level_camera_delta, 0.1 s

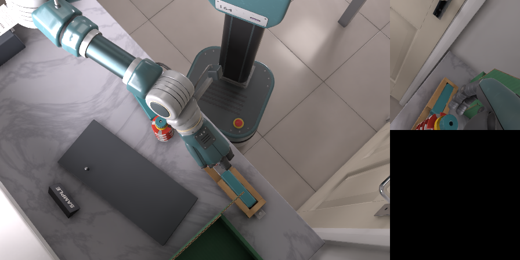R 36 839 173, 2 100 1, 69 -1 -72, 42, tips 15 18 124, 24 75 126, 6 75 126, -10 40 66, -21 38 59. Camera 981, -1 97 25, 100 1 0

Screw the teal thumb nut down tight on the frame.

R500500501500501501492t500506500i500493500m500494500r500500500l501500499
